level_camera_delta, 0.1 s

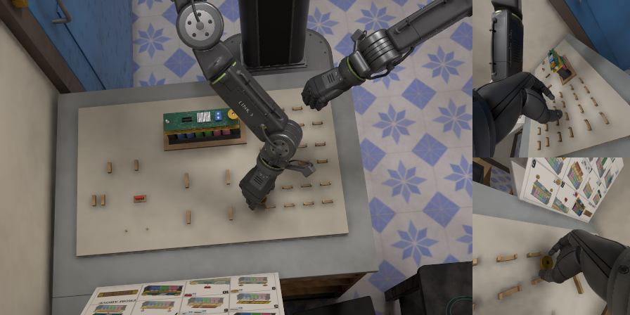R -17 1337 352, 0 100 1, -66 1 -76, 20, tips 13 16 105, 13 62 105, 5 37 62, -8 34 55, -18 33 50. L 112 1221 548, -12 98 -13, 96 15 23, 13, tips 12 -21 105, 13 -57 105, 6 -37 62, -8 -34 55, -18 -32 50. Base. Camera 1364, -5 95 32, 100 6 0

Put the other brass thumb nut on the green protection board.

R500503500499500501501t500500500i500500500m500500499r500500499l500500500 L500500500500500500499t500500500i500500500m500500500r500500499l500500500 B500500500
